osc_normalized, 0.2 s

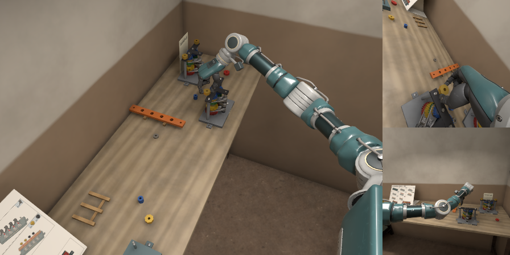R 612 -525 177, 1 0 -100, 83 56 1, 12, tips 15 30 124, 15 67 125, 6 45 63, -10 43 56, -22 42 51. Base. Camera 318 313 924, 27 -62 -74, -92 -40 0

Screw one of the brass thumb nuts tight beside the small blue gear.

[0.000, 0.001, -0.018, 0.000, 0.000, 0.000, 1.00, 0.000, 0.000, 0.000, 0.000, 0.000, 0.000, 0.000, 0.000, 0.000, 0.000, 0.000, 0.000, 0.000, 0.000, 0.000, 0.000, 0.000, 0.000]
